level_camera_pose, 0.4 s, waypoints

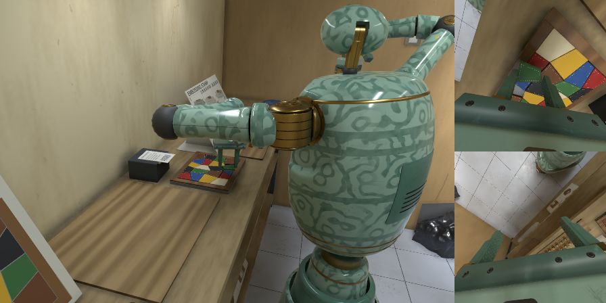R 477 274 1291, 0 100 0, -77 0 -64, 110. L 25 522 1079, -2 100 8, -99 -1 -13, 46. Base. Camera 585, 2 40 92, 100 -4 0
R619569573500600500423500436110 L506631520498600508401499487046 B500500500

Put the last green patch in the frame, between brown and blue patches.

L509632534501600509401499517042
